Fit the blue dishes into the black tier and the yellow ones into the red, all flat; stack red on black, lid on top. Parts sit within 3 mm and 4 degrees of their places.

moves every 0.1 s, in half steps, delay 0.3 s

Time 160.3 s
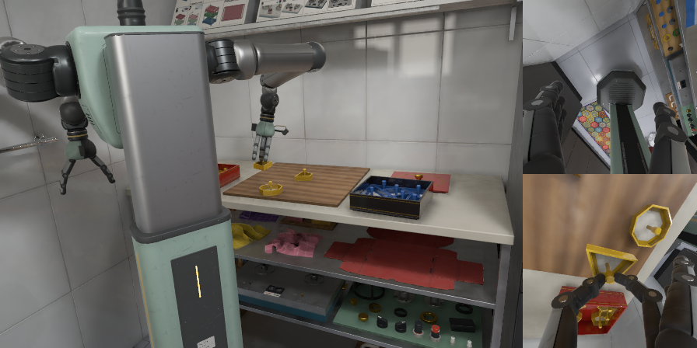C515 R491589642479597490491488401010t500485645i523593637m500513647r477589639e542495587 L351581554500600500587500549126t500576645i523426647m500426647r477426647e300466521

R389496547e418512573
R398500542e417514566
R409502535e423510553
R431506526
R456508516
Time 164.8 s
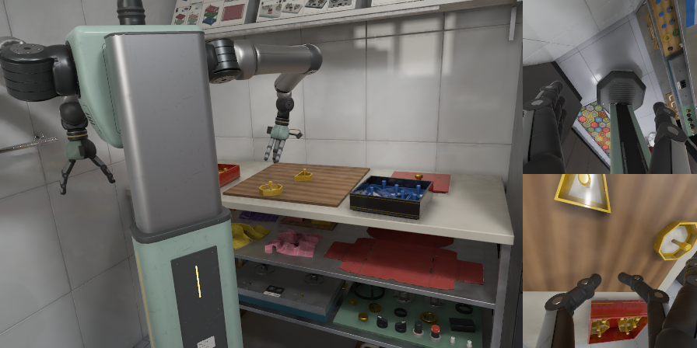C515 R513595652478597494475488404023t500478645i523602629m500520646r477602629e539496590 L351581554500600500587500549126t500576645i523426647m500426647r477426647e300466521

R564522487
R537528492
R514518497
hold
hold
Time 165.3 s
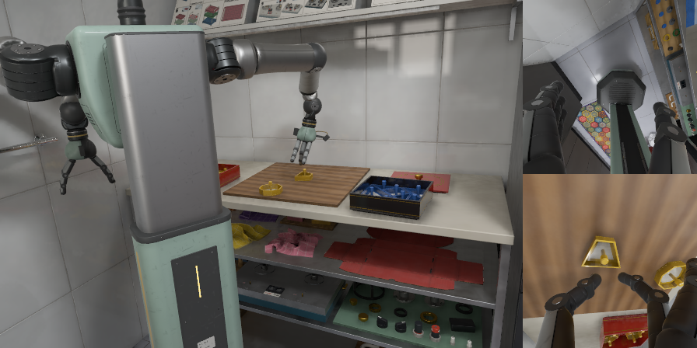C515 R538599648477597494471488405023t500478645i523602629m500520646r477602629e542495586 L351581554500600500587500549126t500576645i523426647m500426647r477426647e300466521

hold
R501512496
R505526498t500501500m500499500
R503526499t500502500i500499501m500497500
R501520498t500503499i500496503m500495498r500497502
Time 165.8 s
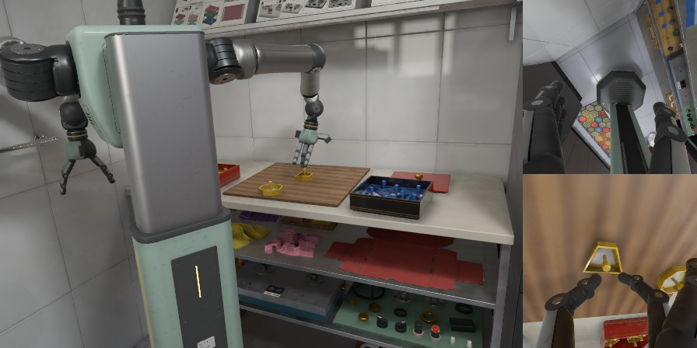C515 R539601648477597495471488405023t500478645i523602629m500520646r477602630e542496587 L351581553500600500587500549126t500576645i523426647m500426647r477426647e300466521

R499510496t500502500i500501500m500498500r500500499
Rt500504501m500497501
R499498497
Rt500504500m500496500
Rt500505500m500495500
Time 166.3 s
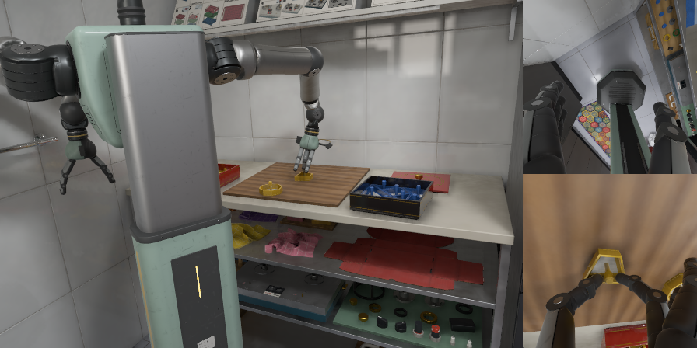C515 R540607648477597494471488405018t500481644i523602630m500516646r477598633e540498589 L351581554500600500587500549126t500576645i523426647m500426647r477426647e300466521

Rt500501500m500495500
Rt500501499m500498499
Rt500504498i500496503m500494497r500503498
Ri500494505r500500499
R499494497t500505499i500494505r500498501
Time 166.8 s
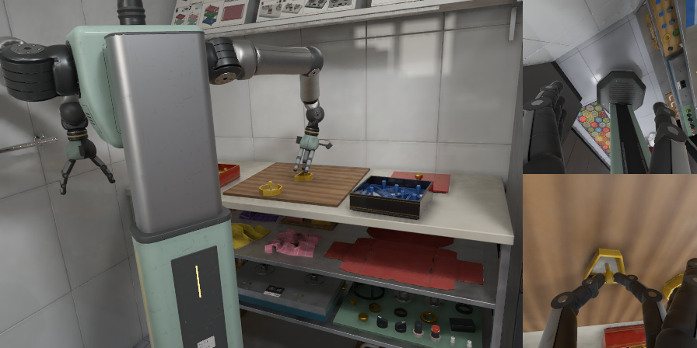C515 R540607648477597494471488405011t500484645i523603629m500513647r477598633e540498589 L351581554500600500587500549126t500576645i523426647m500426647r477426647e300466521

R499474497i500494505r500495503
R499450497i500494505r500495504
R497430497i500494504r500495503
R485420501i500497502r500496503
R452434510r500496503
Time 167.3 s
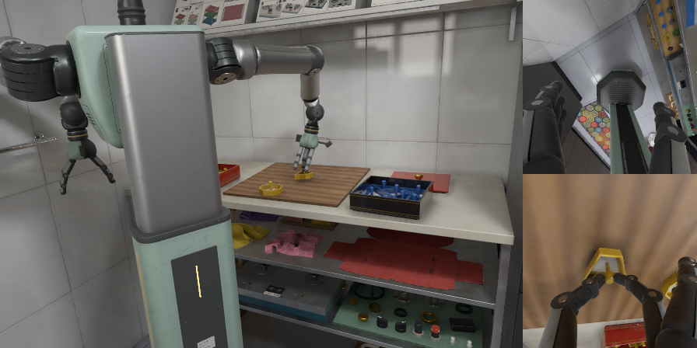C515 R540602649477597495471488405010t500485645i523595636m500512646r477595635e541496587 L351581554500600500587500549126t500576645i523426647m500426647r477426647e300466521

R412460519i500498501
R387482525
R377494528
R373498528499498502500
R373498527
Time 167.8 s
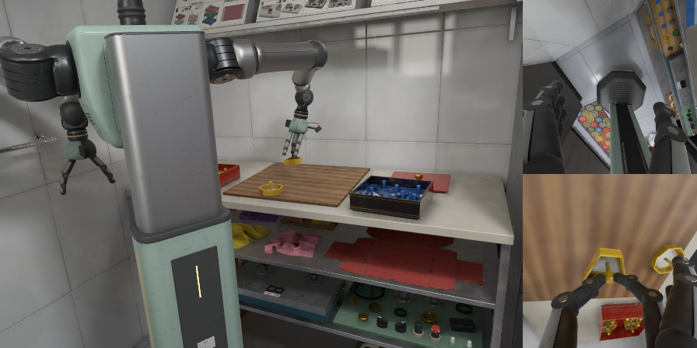C515 R526589652477597495471488405010t500485645i523590639m500512646r477590639e543494585 L351581553500600500587500549126t500576645i523426647m500426647r477426647e300466521

R373498527e458512553
R373498527e449508558
R373496528502498501500
R373498527
R373498528
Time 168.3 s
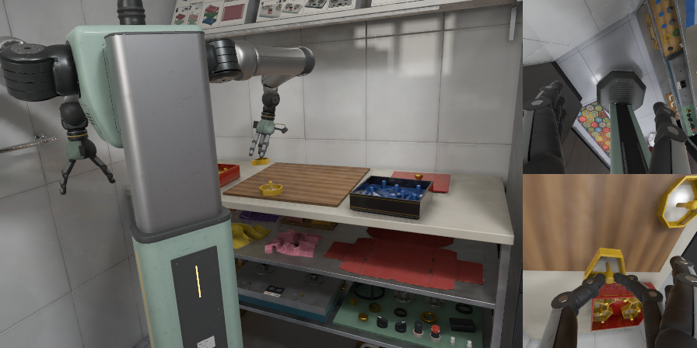C515 R488589661477597494472488405010t500485645i523589639m500512646r477589639e531498600 L351581554500600500587500549126t500576645i523426647m500426647r477426647e300466521

R373498528
R373498527
R373498527502498501500
R373498527
R379498524500498500500e387492542
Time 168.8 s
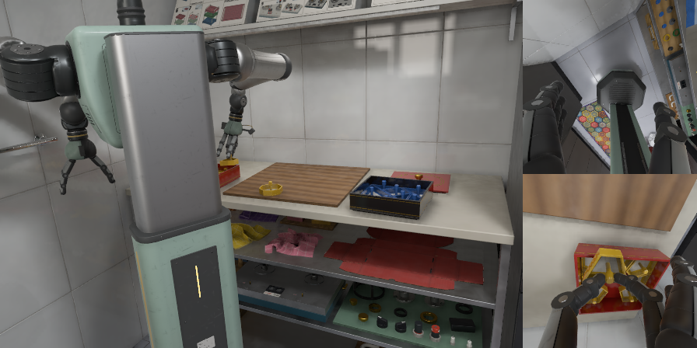C515 R457589668477597494473488404010t500485645i523589639m500512646r477589639e515501612 L351581554500600500587500549126t500576645i523426647m500426647r477426647e300466521

R387500523e386488533
R401498522
R427504514
R452508508
R478506503
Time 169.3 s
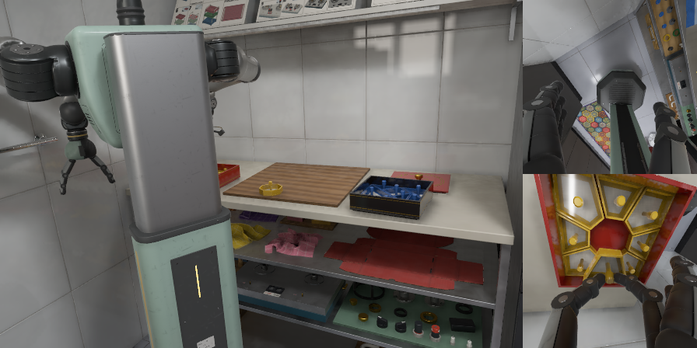C515 R422590676477597493475487404010t500485645i523589639m500512646r477589639e482501624 L351582554500600500587500549126t500576645i523426647m500426647r477426647e300466521

hold
hold
hold
hold
hold
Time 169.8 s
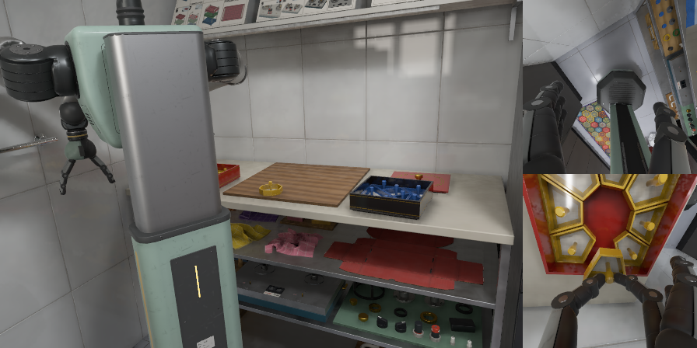C515 R415591678477597494474488404010t500485645i523589639m500512646r477589639e474502625 L351581554500600500587500549126t500576645i523426647m500426647r477426647e300466521

R501504498506500502500
R503510499511500504500
R503516497
R499522496
R494532498
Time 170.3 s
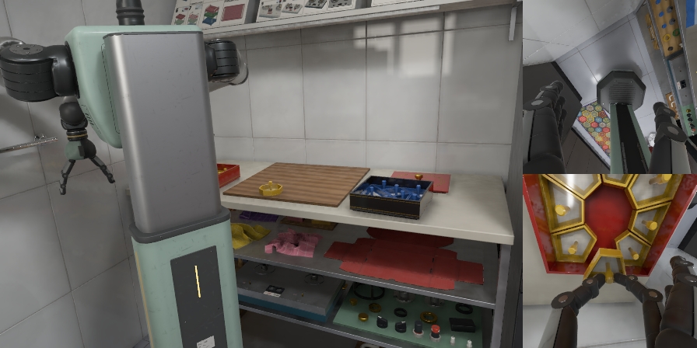C515 R416593678476597498475491404010t500485645i523589639m500512646r477589639e478503624 L351582554500600500587500549126t500576645i523426647m500426647r477426647e300466521

R492538499
R494536500
R499532497
R501528496
R501522496
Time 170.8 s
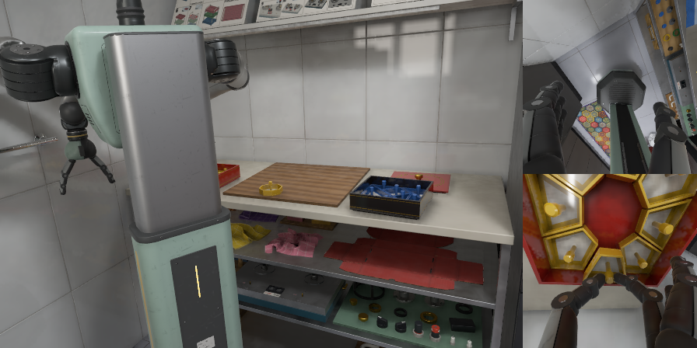C515 R414601678475597498475492404010t500485645i523589639m500512646r477589639e476507624 L351582554500600500587500549126t500576645i523426647m500426647r477426647e300466521

R501510496
hold
R499496497
hold
hold
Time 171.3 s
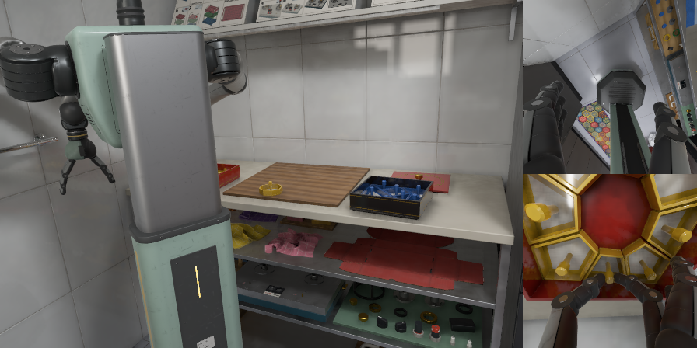C515 R415607678475597498475492404010t500485645i523589639m500512646r477589639e474511623 L351581554500600500587500549126t500576645i523426647m500426647r477426647e300466521

hold
R501500498t500503499m500496499
Rt500501500m500499500
R499500496t500499500m500501500
R499496496
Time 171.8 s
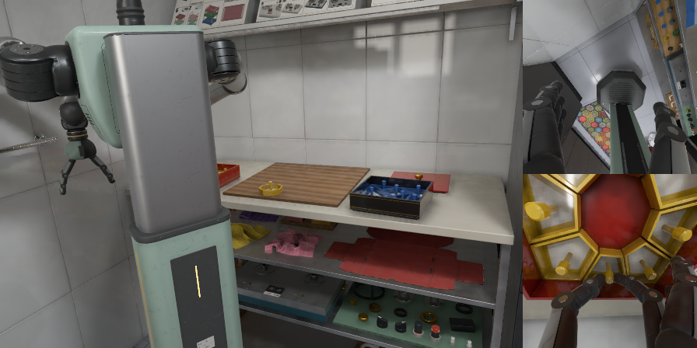C515 R415607679475597498475492404010t500485645i523589639m500513646r477589639e474511623 L351581554500600500587500549126t500576645i523426647m500426647r477426647e300466521

R499492496t500499500m500501500
R501472496t500499500m500501500
R505452493t500497500m500503500
R526444475499508497500t500494500i500504497m500506500r500504497
R554452456495516496500i500509494r500509494
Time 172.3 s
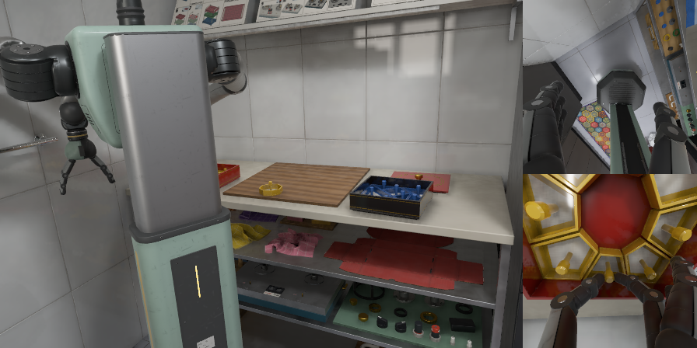C515 R415605679475597498475492404013t500483646i523589639m500514647r477589639e475510624 L351582554500600500587500549126t500576645i523426647m500426647r477426647e300466521

R580470437493520495500t500497500i500510493r500510493
R596486424491524495500t500499499i500508494r500508494e610490467
R602494418491526495500i500505496r500504496e608488460
R605498415491526495500i500503497r500503497e604488453
R603498414491526495500i500502498r500503497
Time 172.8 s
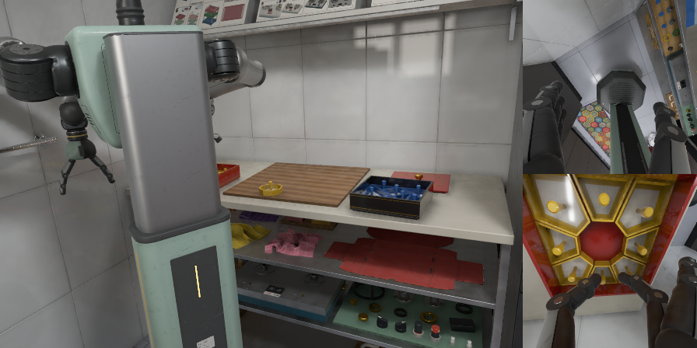C515 R431595666478598498460490409024t500478645i523599632m500520647r477599632e498505620 L351581553500600500587500549126t500576645i523426647m500426647r477426647e300466521

R603498416491528495500
R602496418491528495500
R603496416492526493500
R603496416494526494500r500504496
R602498418494526494500
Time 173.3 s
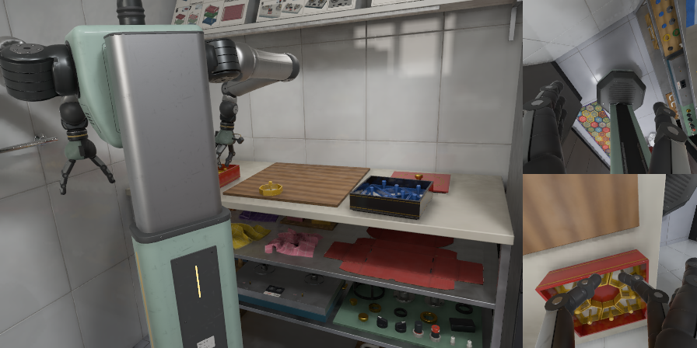C515 R457595646482598497439487422024t500478645i523602629m500520647r477600632e522502607 L351581554500600500587500549126t500576645i523426647m500426647r477426647e300466521

R601498420494526494500
R599500421494526494500
R590504428494524494500e542476424
R578512437496520494500e530484434
R552522457497512497500
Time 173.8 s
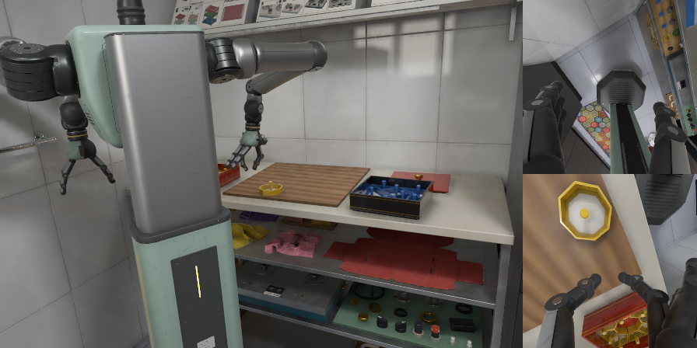C515 R488595622488599495419487442024t500478645i523602629m500520647r477600631e546492581 L351581553500600500587500549126t500576645i523426647m500426647r477426647e300466521

R531528473
R514518486
hold
hold
hold
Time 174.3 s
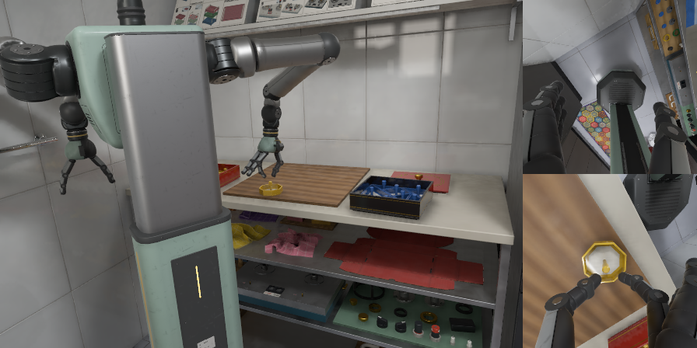C515 R501601612490599494414488451024t500478645i523602629m500520647r477600631e550489571 L351581554500600500587500549126t500576645i523426647m500426647r477426647e300466521

R500514500500502500500
R502528501t500501500m500498500r500502498
R502530501t500502500m500496499
R501524498t500503499i500495504m500494498r500499500
R499512497t500502500i500501500m500497500r500503497
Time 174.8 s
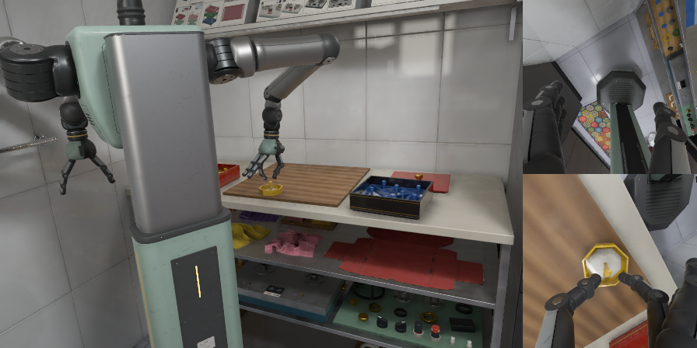C515 R501603612490599494413488451024t500478645i523602629m500520647r477600631e550489571 L351581553500600500587500549126t500576645i523426647m500426647r477426647e300466521

Rt500504501m500496501
Rt500504501m500497501
Rt500504500m500495500
R501498498t500506500m500494500
Rt500503500m500499500
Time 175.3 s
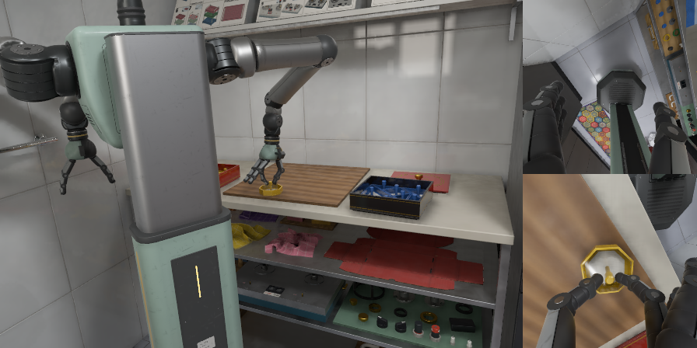C515 R502608612490599494413488451015t500482645i523602630m500514647r477598633e549491574 L351581554500600500587500549126t500576645i523426647m500426647r477426647e300466521

Rt500503499i500498501m500494498r500503497
R499494497t500503498i500494505m500493496r500501500
R499474497t500505498i500494505m500491496r500499501
R498448499i500495504m500492497r500498501
R495426502i500494504r500497502
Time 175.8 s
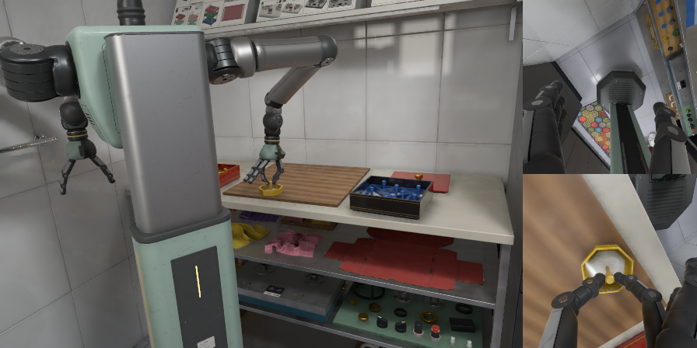C515 R502607612490599494413488451010t500485645i523601630m500513647r477598633e549491574 L351581554500600500587500549126t500576645i523426647m500426647r477426647e300466521

R484418509i500494504r500497502
R454438534500504500500r500495504
R423466561500506500500i500497503r500494504
R404488578500506500500
R395496583500508500500i500497502r500499501
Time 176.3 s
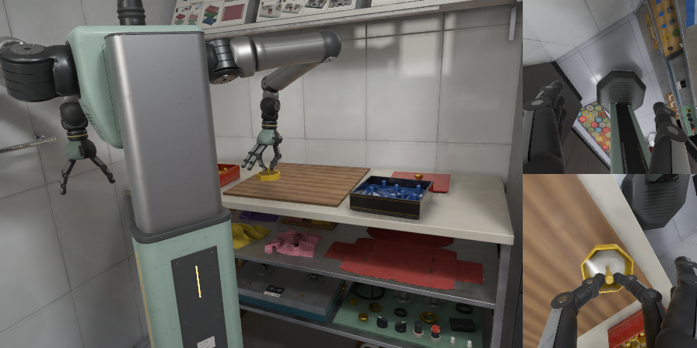C515 R499591614490599494413488452009t500485645i523592637m500512647r477595635e551488569 L351581553500600500587500549126t500576645i523426647m500426647r477426647e300466521

R393498585500508500500i500499500r500499501
R394498583500508500500e414534603
R394498581500508500500i500500499r500501499e407522594
R394496583503506499500e399520585
R394498581503506499500i500499501r500501499e390504580
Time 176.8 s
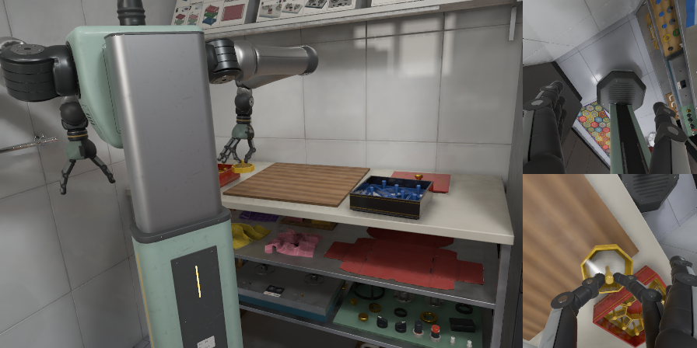C515 R472589636489599494410488458009t500485645i523589639m500512647r477590639e537497594 L351582554500600500587500549126t500576645i523426647m500426647r477426647e300466521

R397500580502508501500e384482575
R406498579502508501500r500498501e385476560
R416500568502506501500
R436504547
R459510530503502499500
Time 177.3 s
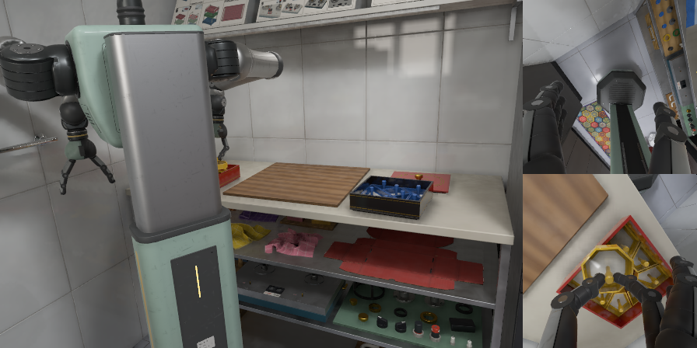C515 R441589661489599495407488465009t500485645i523589640m500512647r477590639e502498619 L351581554500600500587500549126t500576645i523426647m500426647r477426647e300466521

R482506515
hold
hold
hold
R500502494503502499500
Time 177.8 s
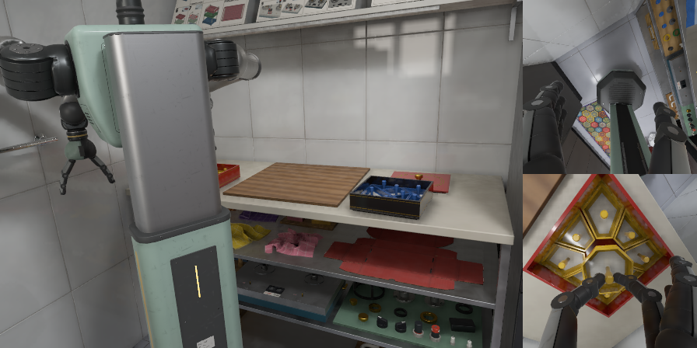C515 R431591670489599496406488467009t500485645i523588640m500512647r477589639e488499623 L351582554500600500587500549126t500576645i523426647m500426647r477426647e300466521

R499508491503504497500
R500518494503504497500
R501526496
R501532496
R499534497
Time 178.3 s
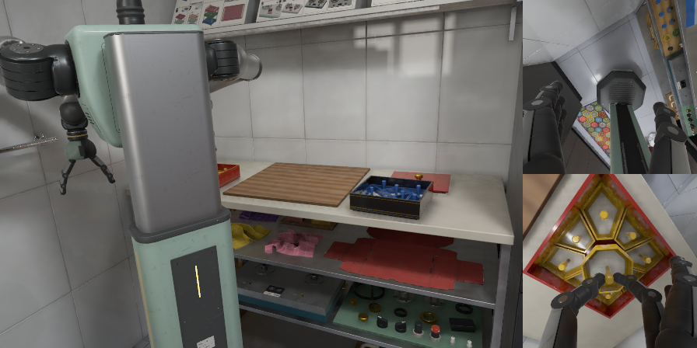C515 R431593669490599498406490468009t500485645i523588640m500512647r477589639e489499623 L351581554500600500587500549126t500576645i523426647m500426647r477426647e300466521

R499520497
hold
hold
R501496496
hold
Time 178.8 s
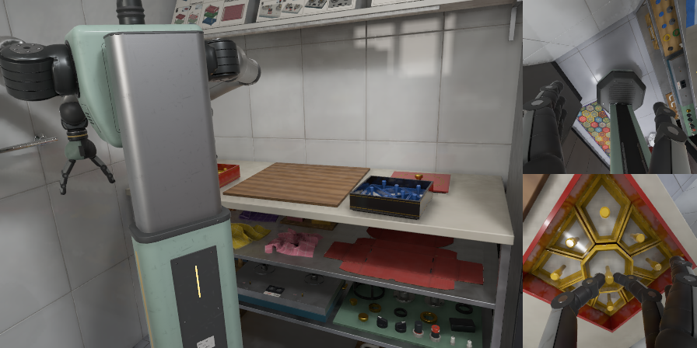C515 R431600669491600498405491469009t500485645i523588640m500512647r477589639e487503623 L351581554500600500587500549126t500576645i523426647m500426647r477426647e300466521

R499500497498498499500
R499504497
R499514497498500499500
R499520497
R499522496
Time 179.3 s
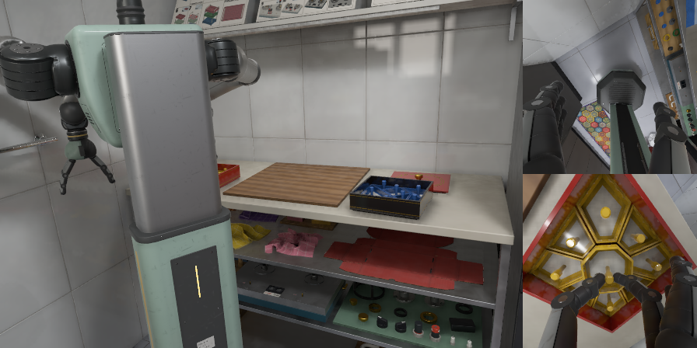C515 R431601669491600497406491468009t500485645i523588640m500512647r477589639e487503623 L351581554500600500587500549126t500576645i523426647m500426647r477426647e300466521

R501520496
R501510498
R499502497
hold
hold
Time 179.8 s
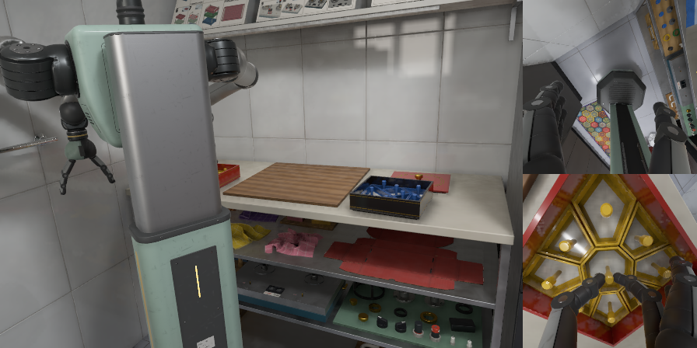C515 R431607669491600497406491469009t500485645i523588640m500512647r477589639e485506623 L351581554500600500587500549126t500576645i523426647m500426647r477426647e300466521

L498498523500494500500
R499498497t500504499m500495499 L496498552500488500500
Rt500501500m500498500 L495500585500480500500
R501500498t500499500m500500499 L491500614500474500500
R501498498m500500499 L489498630500470500500
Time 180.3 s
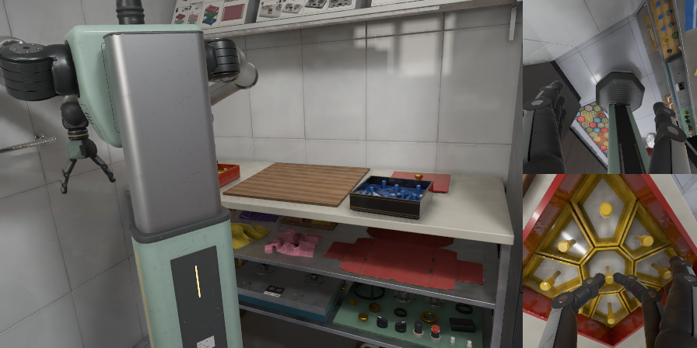C515 R431607669491600497406491469010t500485645i523588640m500512647r477589639e484507623 L351581559500600500585500553126t500576645i523426647m500426647r477426647e302466524

R501492498t500499500m500501500 L490498633502470501500e554516562
R501474496t500499500m500501500 L492498633502470501500
R501456496t500497500m500503500e503476503 L490498633502468501500
R499448497t500494500i500505497m500507500r500504497 L490496628502470501500
R499452497t500496500i500509494m500506500r500509494 L490498617502472501500
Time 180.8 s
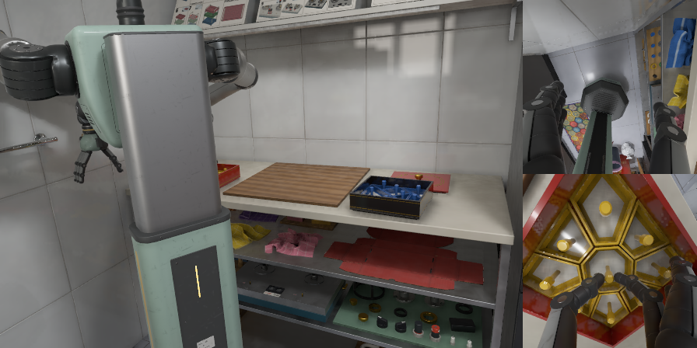C515 R431605669491600497406491468013t500483646i523588640m500514647r477589639e485506623 L348582594500600499567501574126t500576645i523426647m500426647r477426647e314471539

R499470497t500497499i500510492r500510493 L490498592504478501500
Ri500508493r500508494 L493498561504486501500
Ri500506495r500505496 L494496530502492501500
Rr500503497 L497498508
Rr500502498
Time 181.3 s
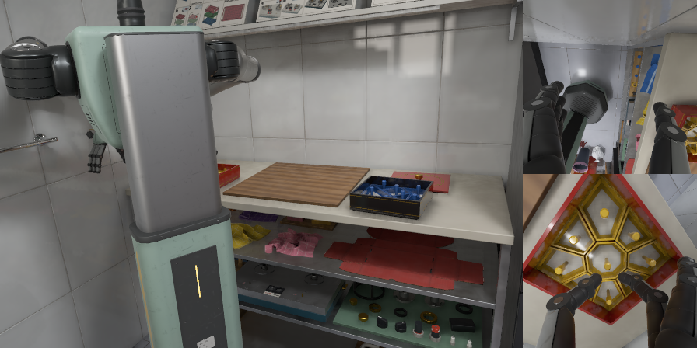C515 R431596669491600497406490468024t500478645i523598633m500520647r477599633e487501623 L346581622501600499549500587126t500576645i523426647m500426647r477426647e332479553

Ri500501499r500501499
hold
Rr500504496
Rr500503497 L500496494
L498496493
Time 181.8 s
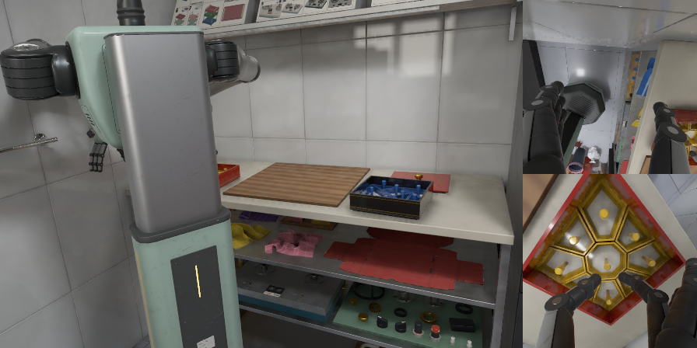C515 R431596669491600497406490469024t500478645i523602629m500520647r477600631e487501623 L346581624501600500548500588126t500576645i523426647m500426647r477426647e333480554

Rr500502498
hold
hold
Rt500498501i500499501m500503500r500502498
Rt500485505i500492506m500515503r500496503
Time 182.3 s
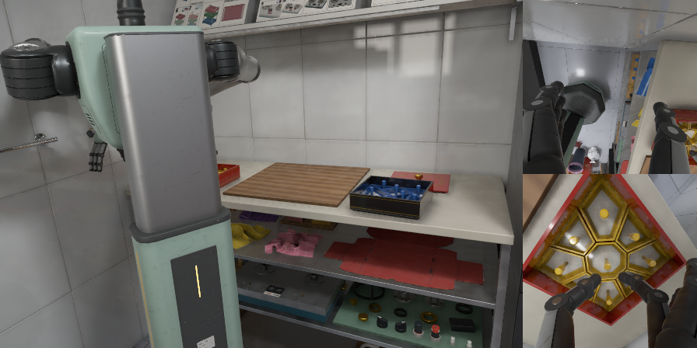C515 R431596669491600497406490469024t500478645i523602629m500520647r477600632e487501623 L346581623500600500548500588126t500576645i523426647m500426647r477426647e333479554

Rt500469506i500482513m500532504r500489508
Rt500455501i500476515m500545500r500483511
Rt500459496i500479512m500535497r500486508
Rt500473494i500487506m500524495r500493503
Rt500486495m500511497
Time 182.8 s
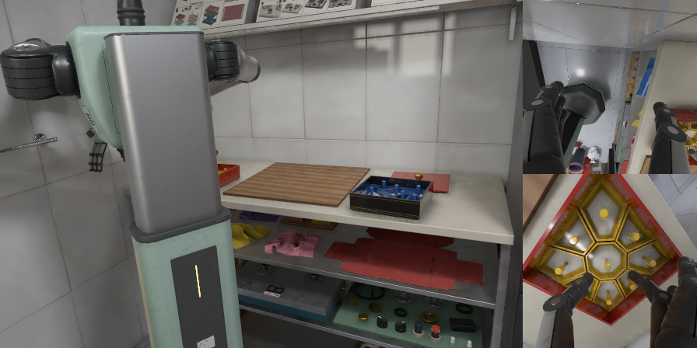C515 R431596669491600497406490469066t500459650i523591638m500543651r477589640e487501623 L346581623500600500548500588126t500576645i523426647m500426647r477426647e333480554

hold
hold
Rr500505497 B501501498
B502503491
Rt500499500 B504506480
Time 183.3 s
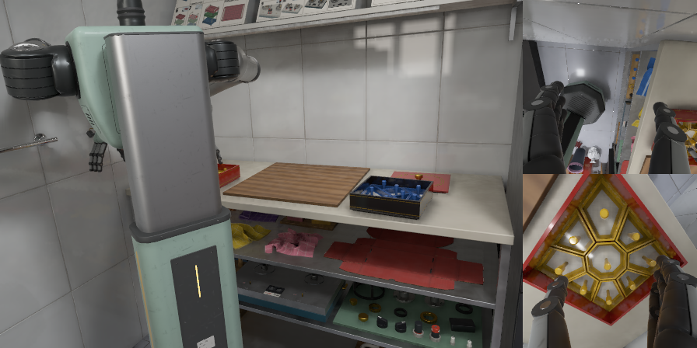C515 R431596669491600497406490469126t500426645i523574646m500574647r477574649e487501623 L346581623500600500548500588126t500576645i523426647m500426647r477426647e333480554

B506509469
B509512459
B511515450
B513518442
B514520435
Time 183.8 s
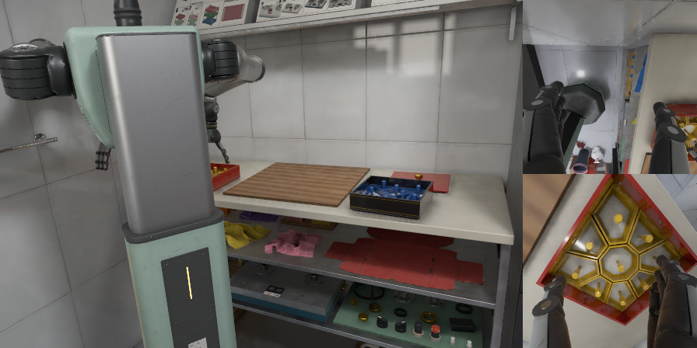C515 R440596669491600497404491475126t500424645i523574646m500574647r477574649e491501620 L352581629500600500554500584126t500576645i523426647m500426647r477426647e333480559

B516520430
B517521425
B517523422
B517523421
B518522422
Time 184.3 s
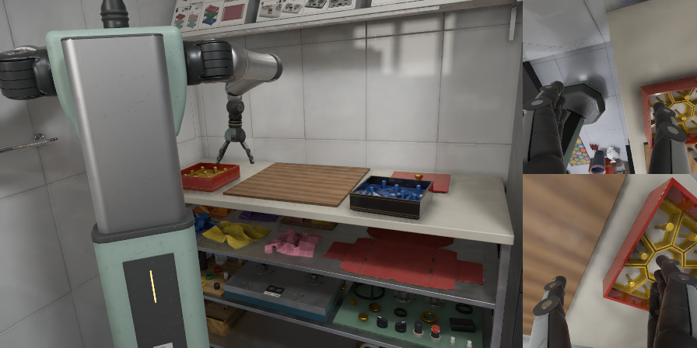C515 R469596663491600500400491499126t500424645i523574646m500574647r477574649e507501604 L374581645500600500572500569126t500576645i523426647m500426647r477426647e339480581

B518522423
B516522428
B515520432
B514518437
B512516444
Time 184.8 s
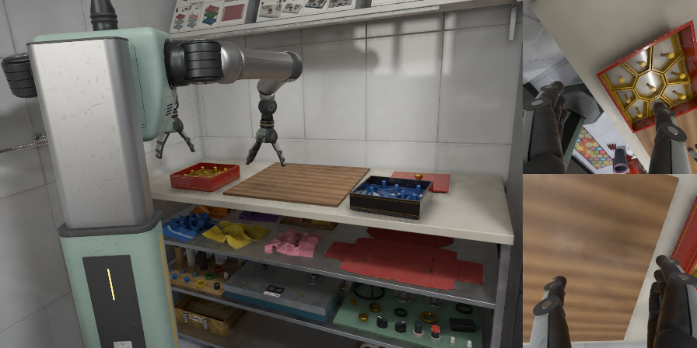C515 R505596645491600503405490531126t500424645i523574646m500574647r477574649e522501574 L409581658500600499591500542126t500576645i523426647m500426647r477426647e357480610

B510514454
B508511463
B505508473
B503505483
hold
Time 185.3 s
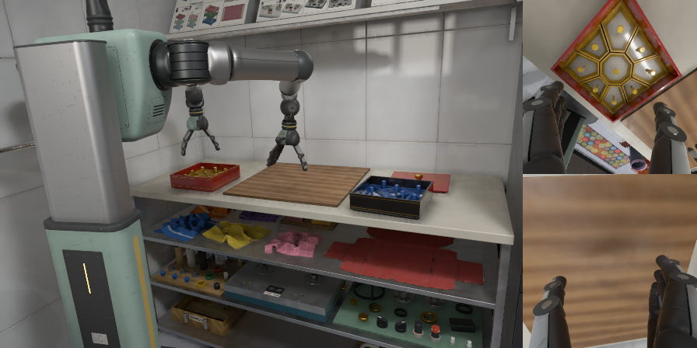C515 R522596629491600504413490548126t500424645i523574646m500574647r477574649e526501558 L431581660500600499597500525126t500576645i523426647m500426647r477426647e370480622

hold
hold
R494498500500496500500i500499500r500500498 L496498501500502500500
R479498505503478499500t500504500i500496500m500496500r500497498 L484500514504510501500t500496500i500504500m500504500r500504500
R462496510503458497500t500508500i500493500m500493500r500493498 L471500528506520500500t500493500i500507500m500507500r500507500
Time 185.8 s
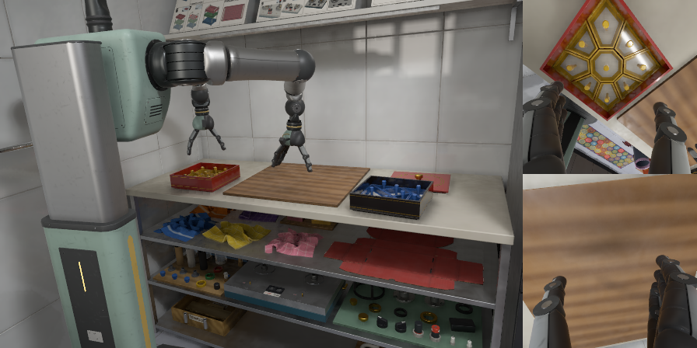C515 R525596625492600505415490552126t500424645i523574646m500574647r477574649e527501552 L436581660500600500598500521126t500576645i523426647m500426647r477426647e374479625

R449496511504444495500t500510500i500491500m500491500r500492498 L451502548510532502500t500490500i500510500m500510500r500510500e480500510
R441496515505434493500t500510500i500490500m500490500r500491499 L438504567515544505500t500489500i500510500m500510500r500510500e469512514
R439496516504432495500t500509500i500489500m500490500r500490500 L430508577516550508500t500491500i500510500m500510500r500510500e469522516
R441498515504432495500t500508500i500489500m500490500r500490500 L430516575516552508500t500493500i500510500m500510500r500510500e466528518
R443498516504432495500t500506500i500489500m500490500r500489500 L438526567516548510500t500494500i500511500m500511500r500511500e474532514
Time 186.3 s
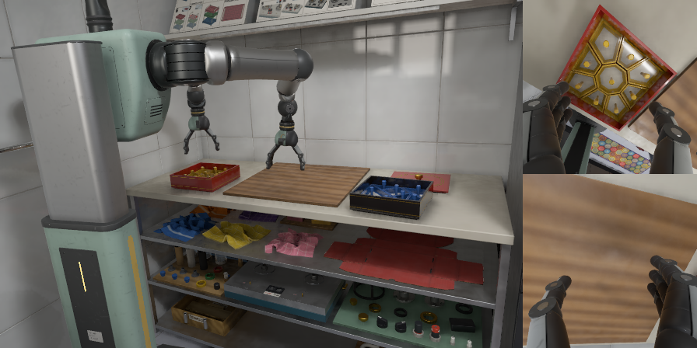C515 R516596628493600504401492513111t500435645i523563647m500563647r477563647e525500556 L426582670499600507600502497111t500565645i523437647m500437647r477437647e368479627

R444498514504432495500t500506500i500489500m500490500r500489500 L449534554514542509500t500494500i500511500m500511500r500511500e479540511
R442498513503432497500t500507500i500489500m500490500r500489500 L462542540510530508500t500493500i500511500m500511500r500511500e494548506
R441498515503434497500t500508499i500489500m500490499r500489500 L474548525505516504500t500492499i500511500m500511500r500511500
R443496518503434497500t500509499i500489500m500489499r500489500 L487546512504508501500t500491499i500511500m500511500r500511500
R441496515503432497500t500509500i500488500m500489500r500488500 L492538504t500491500i500512500m500512500r500512500
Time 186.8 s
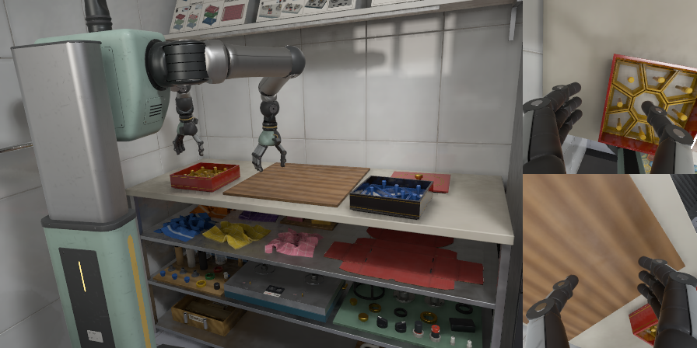C515 R502596632495600503411497455088t500443646i523548647m500549647r477548647e521498562 L412589687496598520591511460087t500557646i523452647m500452647r477452647e361485630

R442498513503432497500t500510500i500488500m500489500r500488500 L496518499t500490500i500512500m500512500r500512500
R442498513502432494500t500510500i500488500m500488500r500488500 L497504497t500490500i500512500m500512500r500512500
R441496515502432494500t500510500i500488500m500488500r500488500 Lt500490500i500512500m500512500r500512500
R441498515501432496500t500510500i500489500m500488500r500488500e460488541 Lt500490500i500512500m500512500r500512500
R441498515501432498500t500511500i500495500m500490500r500494500e456484539 Lt500489500i500506500m500506500r500506500
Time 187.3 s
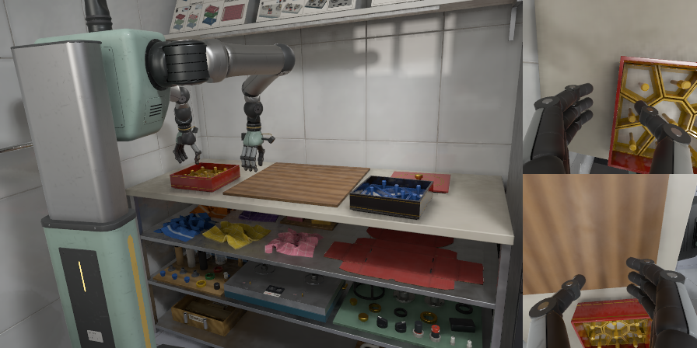C515 R486596637496600503456501410060t500456645i523531647m500533647r477531647e514495571 L410599690496597522588514455058t500545645i523469647m500469647r477469647e361493631

R443498516501432496500t500512500i500496500m500495500r500495500 Lt500488500i500505500m500505500r500505500
R443498516501432496500t500512500m500497500 Lt500488500
R441498515501432498500t500512500m500498500 Lt500488500
R441498515501432498500t500503499i500497499m500497499r500498499 Lt500497499i500502499m500502499r500502499
R444500514501432496500t500502500i500499500m500499500r500500499 Lt500498500i500500499m500500499r500500499
